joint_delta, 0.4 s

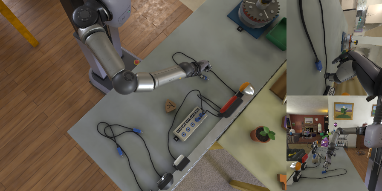R joints 91 29 64 92 -108 -13 -32, 561 65 905, 62 10 -78, -13 99 2, 21, tips 13 16 104, 13 62 105, 6 36 62, -8 34 56. Torso joints 810. Base. Camera 525 -453 1937, -14 23 -96, 82 57 1

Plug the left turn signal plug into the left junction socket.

R487492492488480513491500t500500500i500500501m500500500r500500500 B500500500
